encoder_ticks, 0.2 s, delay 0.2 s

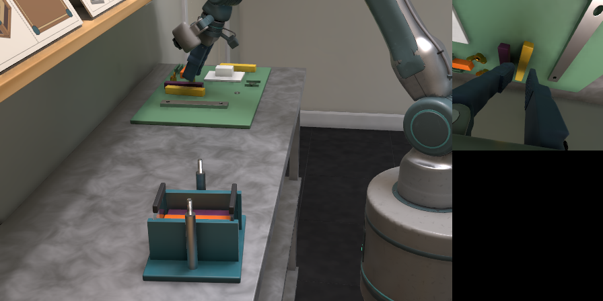R joints 12 27 89 14 42 -30, 695 -103 73, 41 7 -91, -16 99 1, 25. Torso joints 16. Base. Camera -118 1296 574, 41 -81 -41, -90 -44 -2
2186,2352,3059,2205,2525,1709,25,16,0,0,2048

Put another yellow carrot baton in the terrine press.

2180,2370,3053,2196,2509,1716,25,16,0,0,2048
